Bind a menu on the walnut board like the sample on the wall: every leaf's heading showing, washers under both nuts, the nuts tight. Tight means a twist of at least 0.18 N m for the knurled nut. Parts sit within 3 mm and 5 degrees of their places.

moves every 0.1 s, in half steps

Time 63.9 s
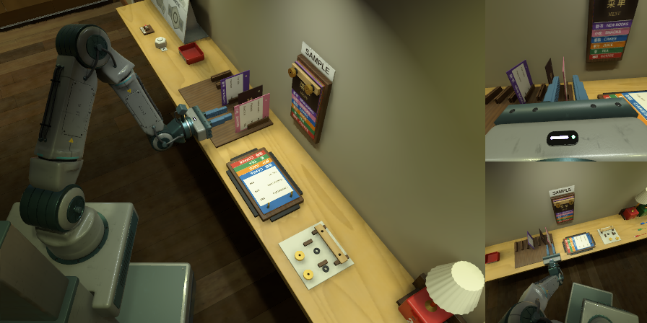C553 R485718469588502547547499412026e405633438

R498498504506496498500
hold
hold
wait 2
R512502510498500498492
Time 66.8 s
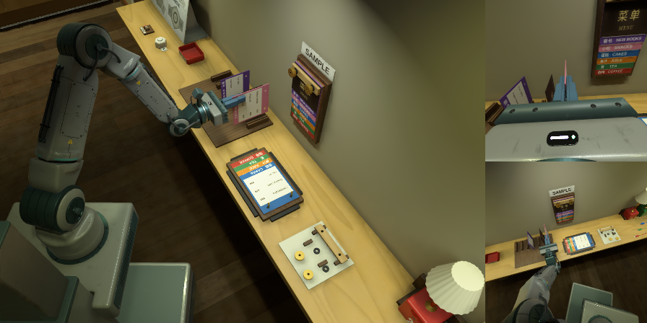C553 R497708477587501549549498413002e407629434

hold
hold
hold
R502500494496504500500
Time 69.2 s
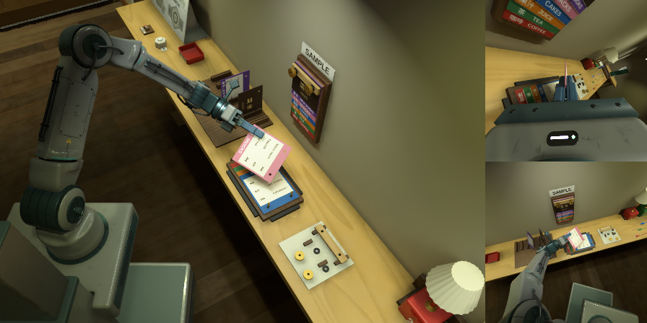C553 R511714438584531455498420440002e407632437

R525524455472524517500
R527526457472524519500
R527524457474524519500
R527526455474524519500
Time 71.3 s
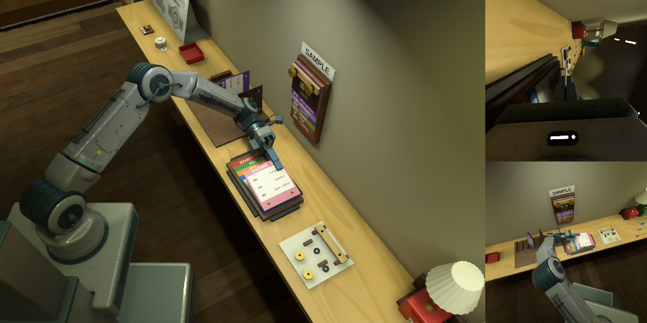C553 R524734421546524414512403479002e438663440

R500510498508500504500
hold
hold
R500500500
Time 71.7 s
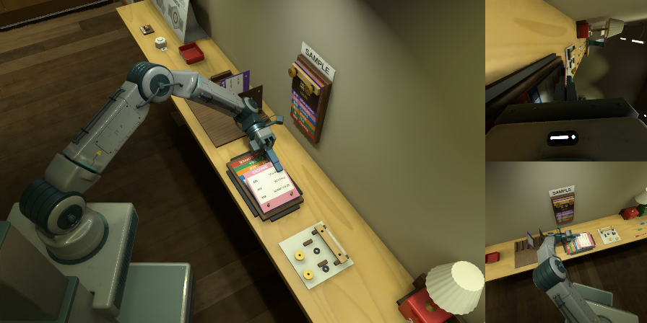C553 R524735420545528415513404476002e438662439

hold
hold
R500500500500500500539
hold
hold
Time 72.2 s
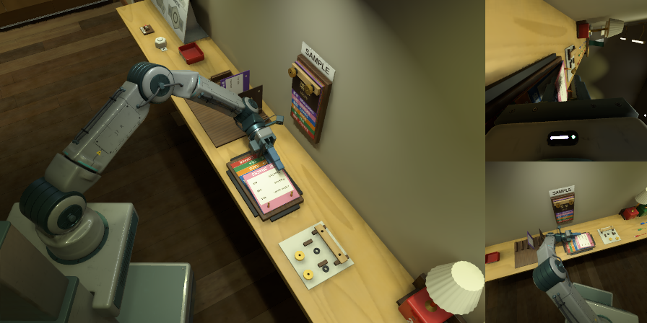C553 R524735420545528415513404476041e438662439

hold
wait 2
R496500506500496500500
R492500514500490500500
R483500530500480500500e464482517
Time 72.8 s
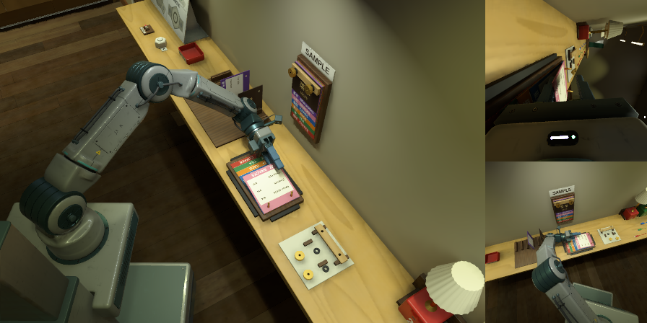C553 R524735421548528417514404476041e437661440

R477498541500474500500e452476521
R471498551502470500500
R469498553506470498485
R469494555516472494500
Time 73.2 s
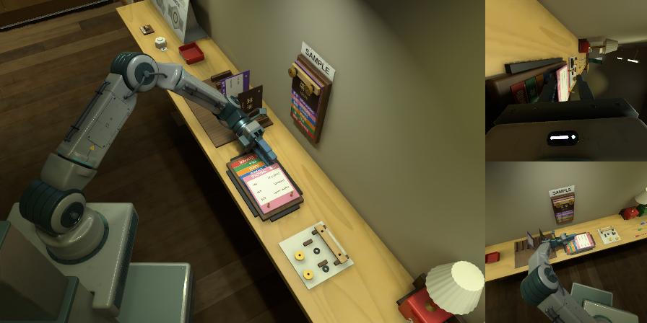C553 R519735431563529428518404478039e427655443

R465490557526476493500
R463488557532480491500
R463488557536482491500
R463488559536482491500
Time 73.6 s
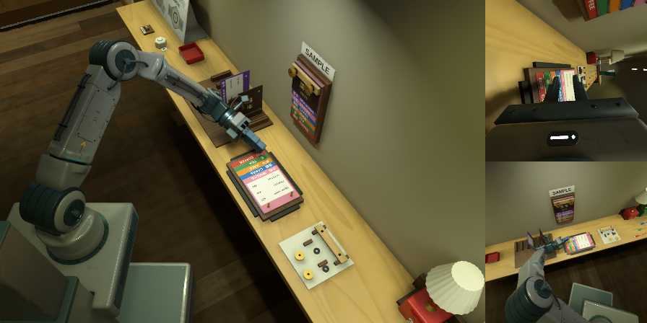C553 R511733442575537445517409461026e417646443

R463488559536482491500e446460495
R461488559536482491500e446466497
R463488559538482491500e448470497
R463488559538482491500
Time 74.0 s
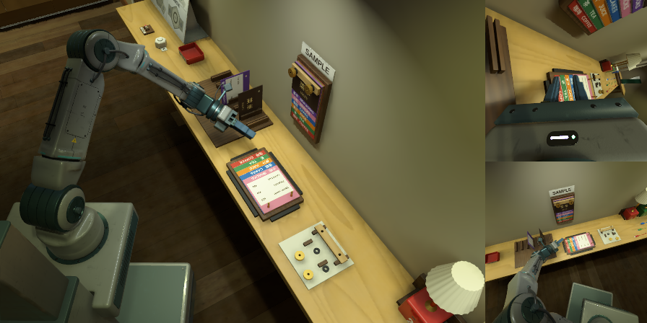C553 R503731454583544466518421441026e407638442

R463488559536484491500
R463490561536482491500
R463488561536482491500
R463488559536482491500
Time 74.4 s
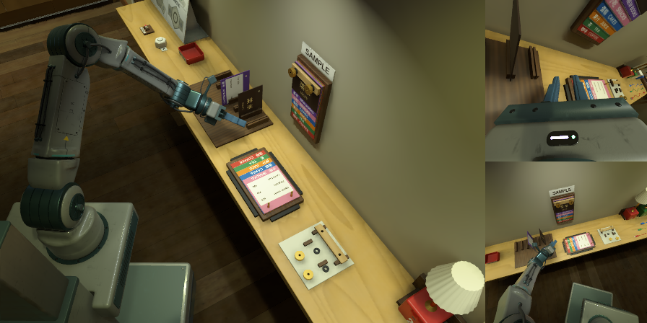C553 R496729466589544488522437426026e397635441

R461486559536482491500
R461486557538482491500
R461486557538482489500
R463486557538484489500
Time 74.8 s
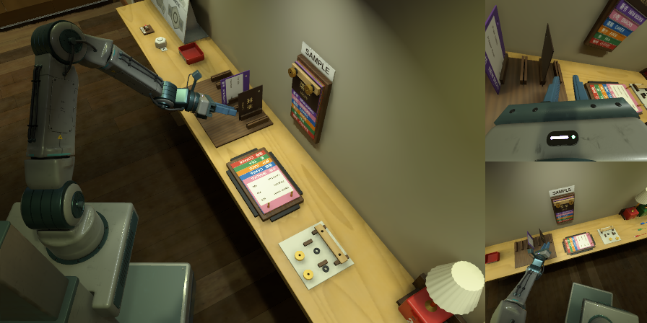C553 R488726478592539510528456415026e389634441

R463488559536482491500
R463486557536482491500
R463486557538482489500
R463488559538484489500
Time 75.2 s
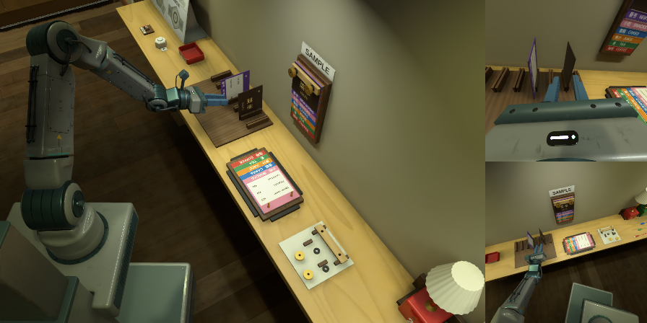C553 R480723489591527530537477410026e386635442

R463490557536484491500
R465490553532484491500
R471490545528486493500
R479492534520488494500
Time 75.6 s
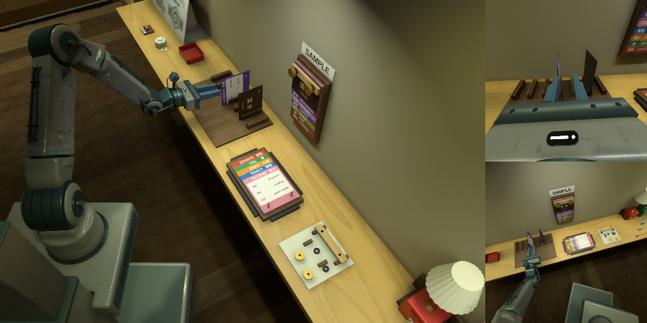C553 R473721500589514544545495411026e385638445

R488494520514492496500
R494496508
hold
R500500500
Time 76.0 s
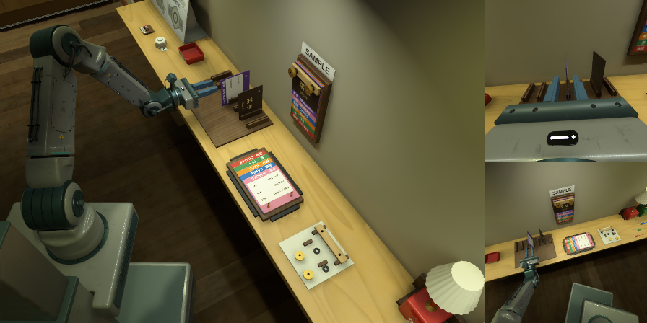C553 R471720503587509548548500412026e385639446

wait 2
R516502506502500500492
R532504515504500500500
R544508521
R542506521
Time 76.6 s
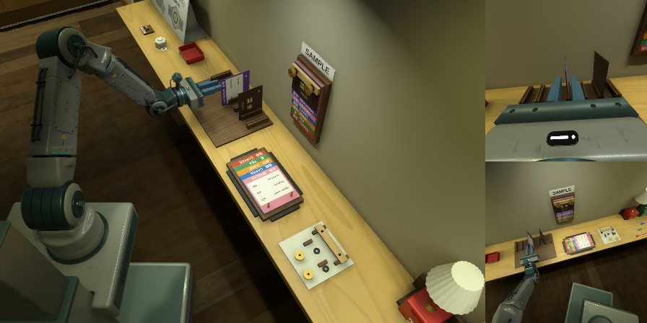C553 R477721505587509548548502412018e388642447

R532504517
R522502510
hold
hold
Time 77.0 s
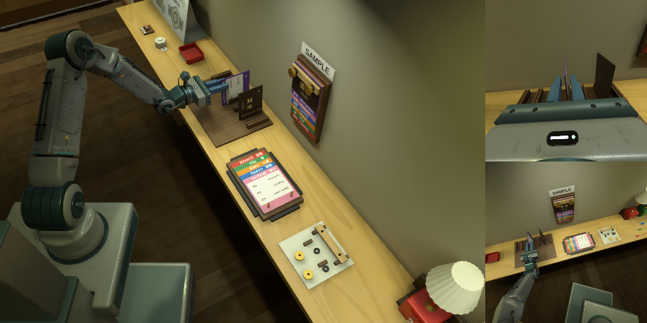C553 R482722508587509548548502412018e391644449

R500500500
R500500500500500500482
hold
hold
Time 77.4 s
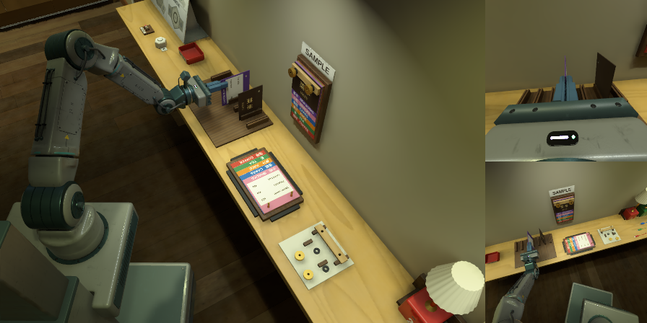C553 R481722508587509548548502412002e391644449

hold
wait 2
R500488500
R500472498
R498446498
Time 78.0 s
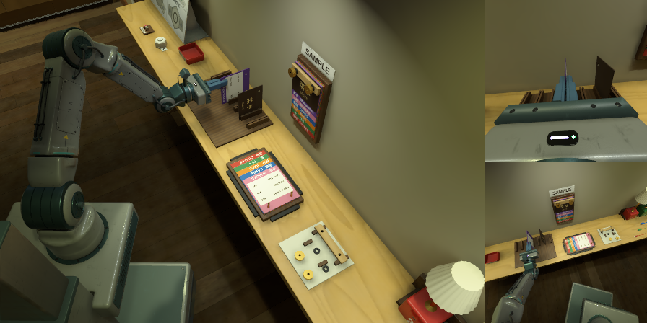C553 R481718508587509548548502412002e390643447

R496424498
R496404498
R496396496
R498396496
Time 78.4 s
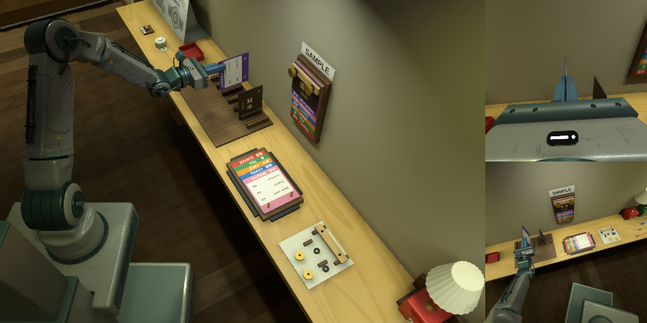C553 R481700507587509548548502412002e388631439

R496400498
R498422498
R498448500
R500476500
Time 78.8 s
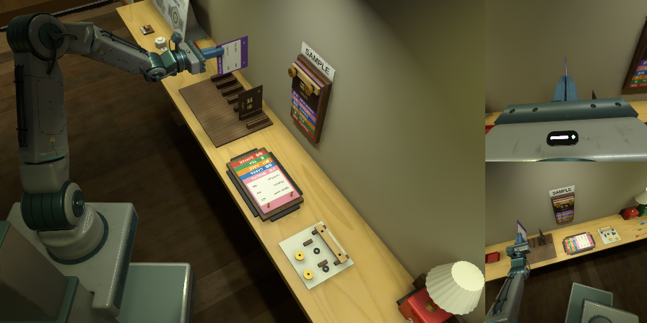C553 R480686507587509548548502412002e386622430

hold
R500498500
hold
hold
R504500490496502500500
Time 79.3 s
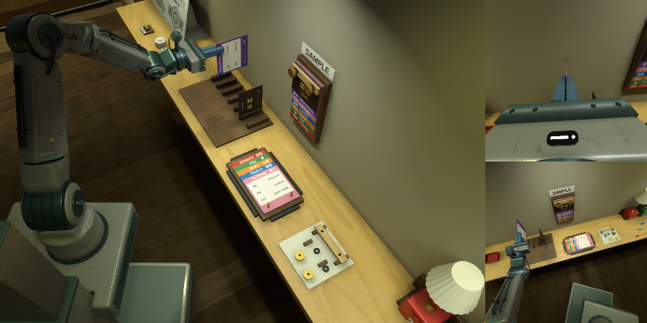C553 R480685507587509548548501412002e386621429

R511502476492508500500
R519504452484516500500
R525506437476522499500
R532506423470524499500
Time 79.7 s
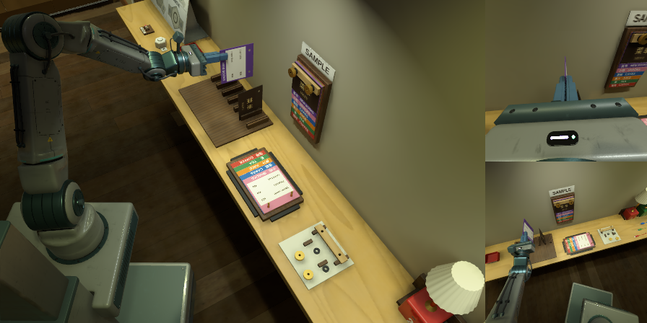C553 R484686497592514536538490408002e385620428

R534506419470526499500
R534508417470528499500
R534508419468528499500
R534508417468528499500
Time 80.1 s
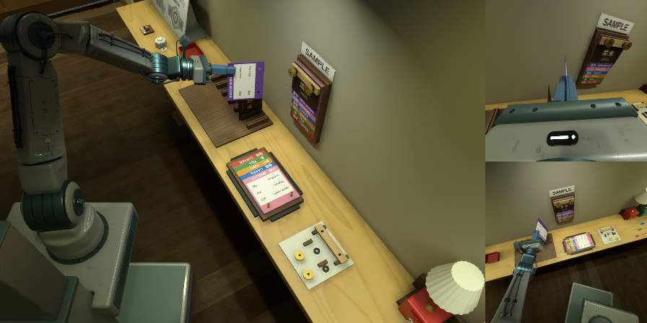C553 R491687480597518515521469407002e384619427

R534506417468528499500
R534508417470528499500
R534508421470528499500
R534510423470528501500
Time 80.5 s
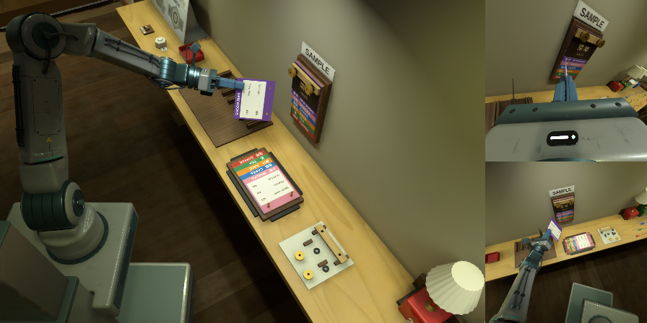C553 R498689464598519492503449414002e386621429

R534512425470528503500
R534516429470528505500
R532518431472526507500
R529520437472526509500
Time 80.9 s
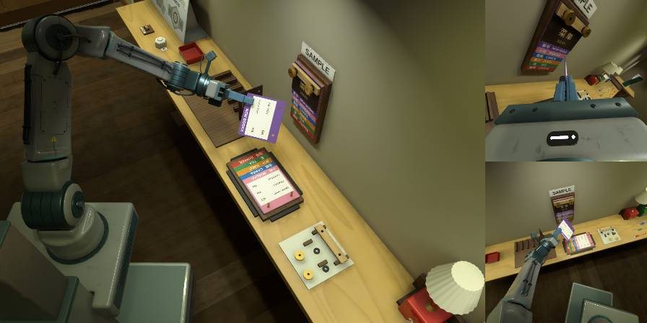C553 R505692450594519471491433427002e391624432

R527524439474526513500
R527526443474526515500
R525528445476526517500
R523530449476524519500
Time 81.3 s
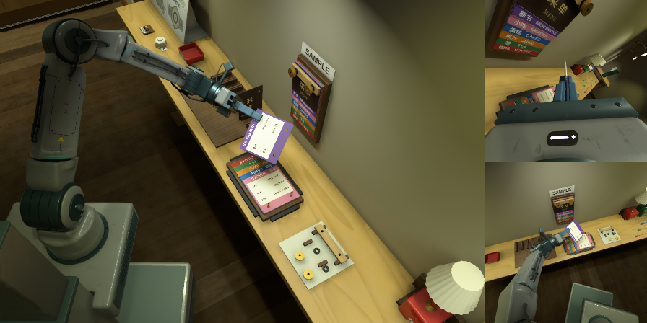C553 R510697438584521451486419442002e399628435

R523534453478524521500
R523536455477526523500
R523538459479526524500
R523540459479526524500
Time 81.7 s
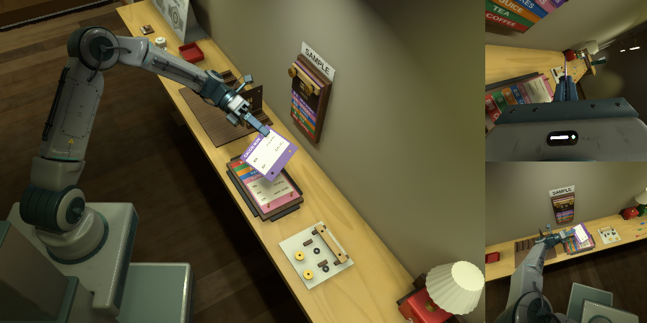C553 R515705429570525433491410458002e410635438

R523540459479526526500
R523540461479526526500
R523542463479524526500
R521550470482522522500
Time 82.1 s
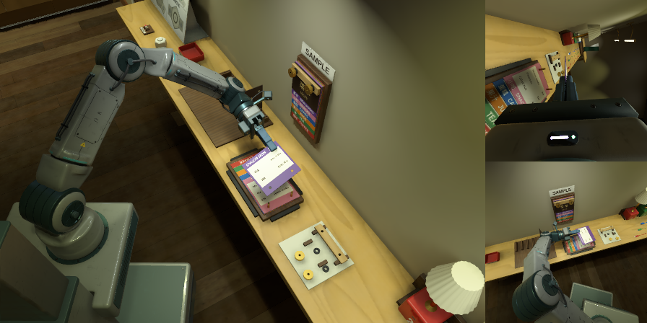C553 R519713422553525419502404472002e423644439

R518558478484520520500e556574511
R516568490486516516500e548582515
R514572500490512514500
R510558502494508508500
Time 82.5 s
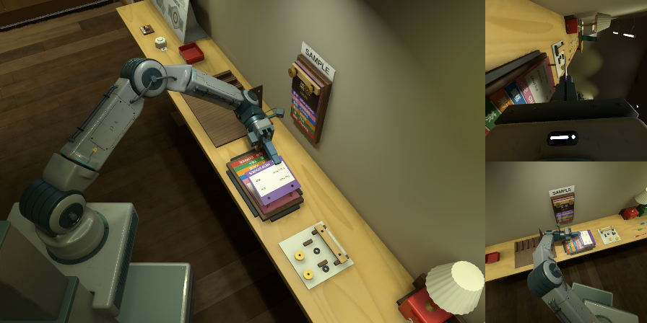C553 R523727420541522411510402480002e434660441

R506538502496506506500
R502516500
R500506502
hold
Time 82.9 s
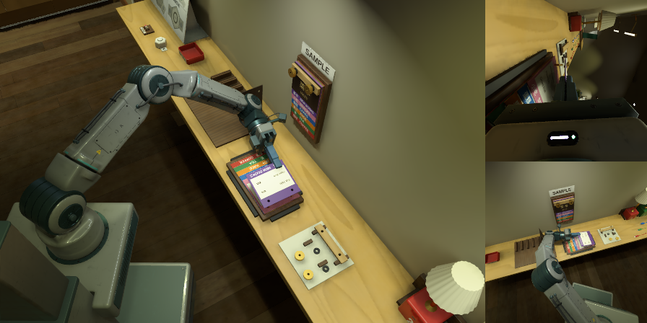C553 R523730420539522410511402481002e437665441

hold
hold
R502504500
R502508498
R502512498
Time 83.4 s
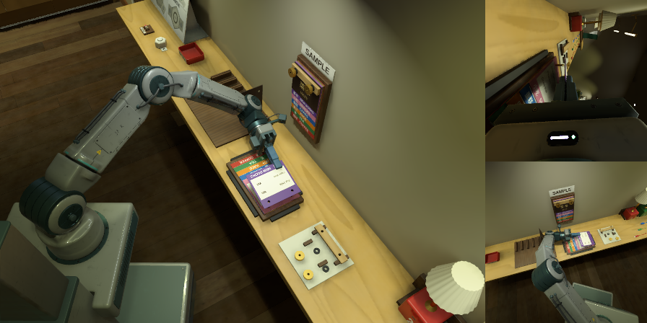C553 R523731420539522410511402481002e437666442

R500512498
R500514500504498502500
R500516500508498504500
R500512498508500504500
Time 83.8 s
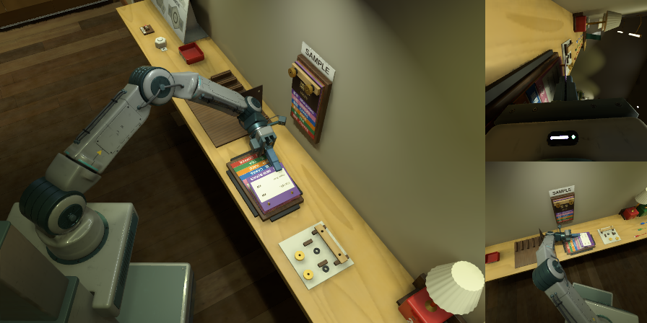C553 R523734420539525411513403478002e438666441

R500508498506500502500
R500506500504500502500
R500502500
hold
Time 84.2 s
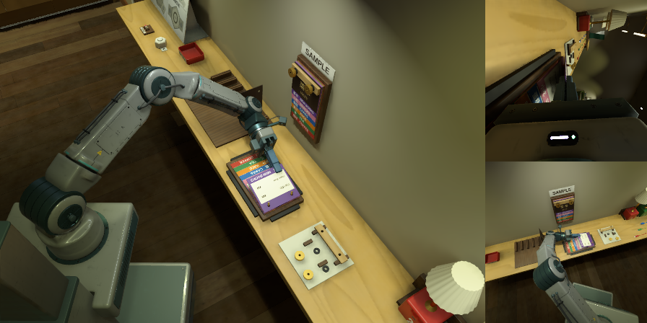C553 R523735420538528412514404476002e438665440

hold
hold
R500500500500500500535
hold
hold
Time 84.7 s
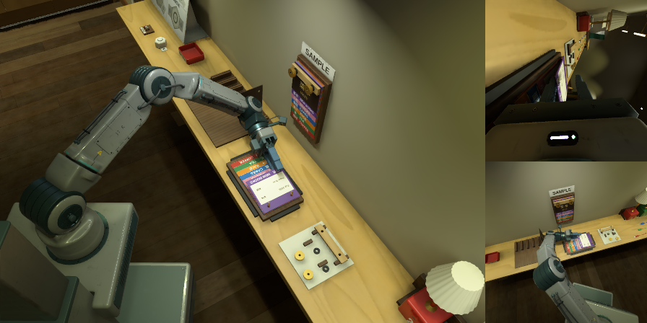C553 R523735420538528412514404476037e438665440

hold
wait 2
R496500504500496500500
R494500510500488500500
R488500522500478500500
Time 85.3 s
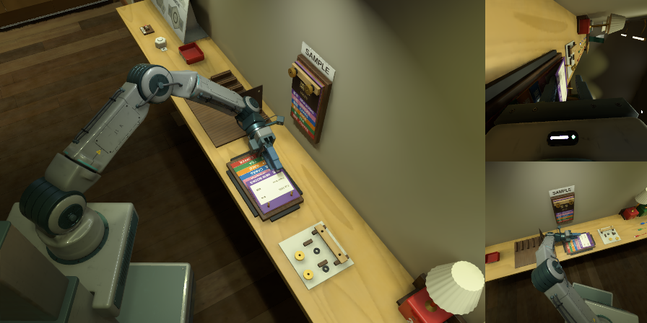C553 R523735421543528414515404477037e437664441

R485498530500470498500e450468519
R481496538506466498500e442460519
R477494539512468496490
R475492543520474494500
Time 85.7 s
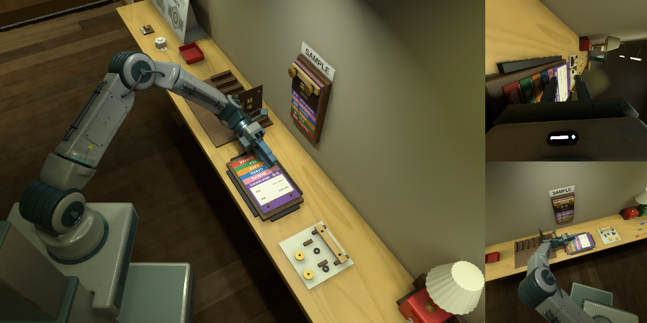C553 R519735428561531427518405475027e427657444

R475492545528478493500
R475490547534482491500
R475488545536482491500
R473488545536482491500
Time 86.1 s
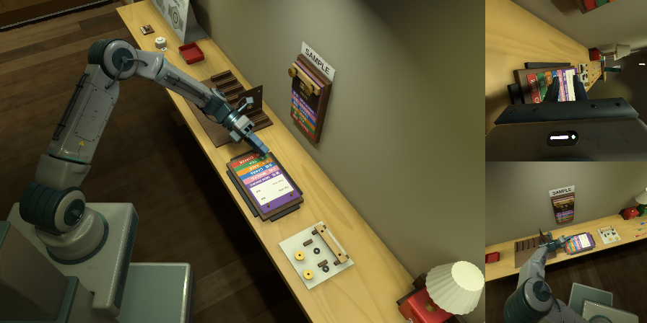C553 R514733438572542445517412456027e417646443

R473488547536482491500
R473488547536484491500
R475488547536484491500e450470497
R475490547536482491500e446478501
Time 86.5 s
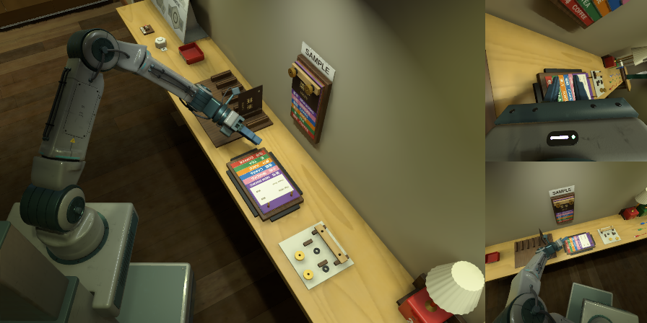C553 R508730447580548465518424437027e408639441

R475490549536482491500e444484503
R475490547536482491500e444490505
R475488547536482491500e440498511
R473488547536482491500e438504513
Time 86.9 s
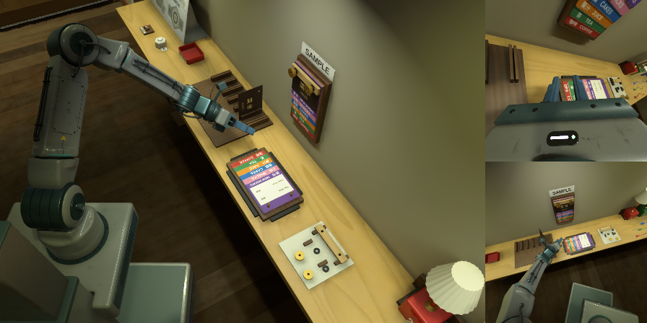C553 R503728457586549488523441423027e396636442

R473488545534484491500
R475488543534484491500
R475488543536484491500
R475488545538484491500
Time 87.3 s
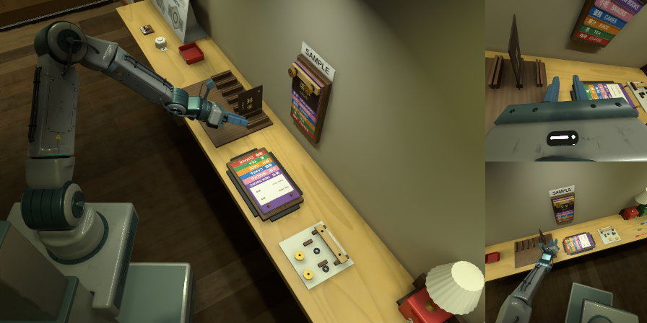C553 R498726466589544510529459413027e390635442

R475486547538482491500
R475488547536482491500
R475488547536482491500
R475488547536482491500
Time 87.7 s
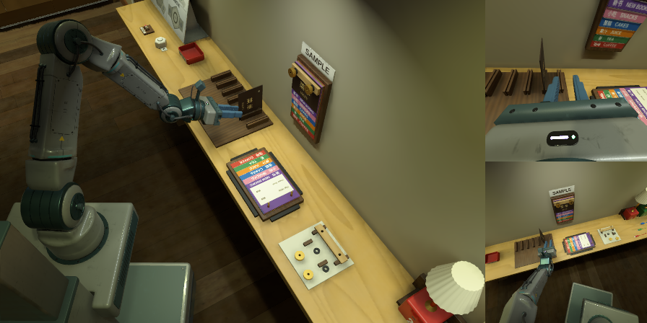C553 R493723475589533531538480410027e395631438

R475488545536482491500
R477490541532484491500
R481492536526488493500
R487494526520490494500
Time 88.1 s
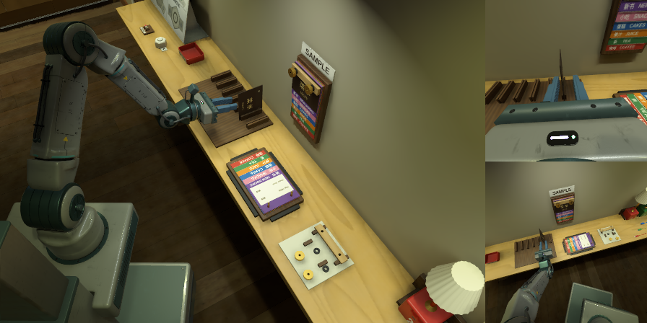C553 R488722483587521545547497412027e398632439

R492496516514494496500
R496498506
hold
hold
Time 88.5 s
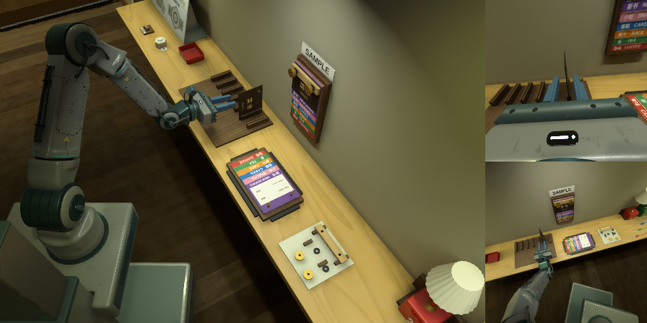C553 R487721485586518547548500412027e399633440

hold
hold
R514504508498498498492
R530506515496498498500
R542510521
